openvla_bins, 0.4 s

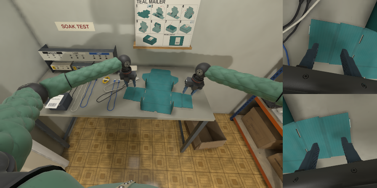R 336 -10 895, -14 63 76, 97 23 -1, 50. L -79 -68 948, 15 67 72, 97 3 -24, 50. Base. Head 10 48. Camera 735, 0 -67 -75

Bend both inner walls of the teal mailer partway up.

148 163 151 126 137 120 116 105 158 155 130 119 136 116 128 128 128 128 128
